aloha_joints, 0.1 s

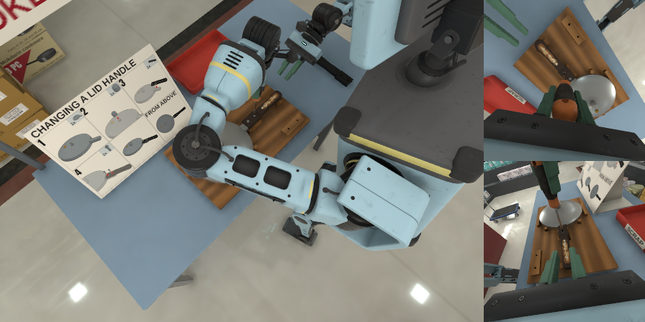R joints 67 62 -67 129 -88 36 -29, 378 -98 126, 15 83 -53, 98 -18 1, 20. L joints 110 21 -85 108 -85 96 -67, 399 41 194, 0 2 -100, -43 90 1, 33. Torso joints 479. Base. Camera 147 487 952, 20 -29 -94, -83 -56 0
[1.915, 0.362, -1.483, 1.885, -1.490, 1.673, -1.170, 0.30, 1.166, 1.080, -1.178, 2.245, -1.536, 0.637, -0.508, 0.19, 0.479, 0.000, 0.000, 0.000]

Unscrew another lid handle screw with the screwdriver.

[1.917, 0.363, -1.493, 1.880, -1.487, 1.661, -0.686, 0.00, 1.167, 1.080, -1.177, 2.245, -1.536, 0.638, -0.508, 0.19, 0.479, 0.000, 0.000, 0.000]
